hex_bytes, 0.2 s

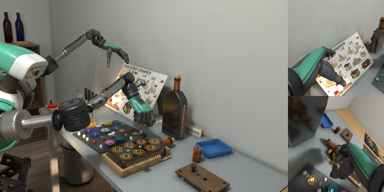R 19 466 1039, 0 100 1, 76 1 -65, 19, tips 16 22 106, 17 69 107, 6 43 71, -10 41 63, -21 39 57. L -139 259 1438, 28 93 -23, -92 19 -34, 96, tips 15 12 123, 21 -106 124, 4 -106 125, -13 -107 122, -28 -104 102. Base. Camera 555, 1 30 95, 100 -4 0

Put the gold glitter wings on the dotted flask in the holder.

7389FB7F58027EB905CE8800800800800800800800800800800800800800800800800800800800800800000800800800800800800800800800800800800800800800800800800
